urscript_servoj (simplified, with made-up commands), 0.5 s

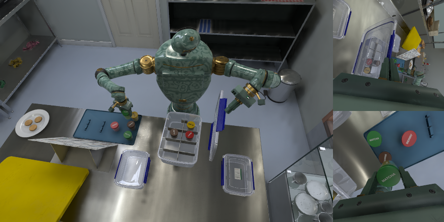R joints 82 77 -58 125 145 -133 -64, 381 -359 179, 0 -1 -100, -34 -94 1, 55. L joints 111 60 -59 98 -95 96 25, 509 231 426, 41 -65 -64, -6 -72 69, 2. Torso joints 293. Base. Camera 1062 34 1204, -57 -10 -82, -9 99 -7
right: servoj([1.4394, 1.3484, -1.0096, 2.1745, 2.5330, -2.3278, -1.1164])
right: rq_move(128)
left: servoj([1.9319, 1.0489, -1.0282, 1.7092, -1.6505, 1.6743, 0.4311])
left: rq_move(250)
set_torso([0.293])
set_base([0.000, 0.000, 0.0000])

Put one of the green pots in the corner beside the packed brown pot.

right: servoj([1.6249, 0.9375, -1.2015, 2.1860, 2.5412, -2.3321, -0.7852])
right: rq_move(150)
left: servoj([1.9384, 1.0473, -1.0254, 1.7039, -1.6488, 1.6795, 0.4296])
left: rq_move(254)
set_torso([0.290])
set_base([0.000, 0.000, 0.0003])
